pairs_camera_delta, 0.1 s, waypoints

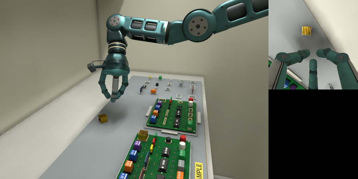R -77 24 723, -13 89 43, -14 -45 88, 17, tips 0 -17 152, 15 9 153, -14 8 152. Base. Camera 388, 0 -92 -38

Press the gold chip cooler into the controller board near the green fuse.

position x=-11 y=+13 z=-23 rotation rx=-5.0 ry=+34.0 rz=+9.4 grip=-1 thumb thumb_x=+0 thumb_y=+0 thumb_z=+0 index index_x=+0 index_y=+0 index_z=+0 middle middle_x=+0 middle_y=+0 middle_z=+0 | base forward=+0 left=+0 turn_left=+0.0
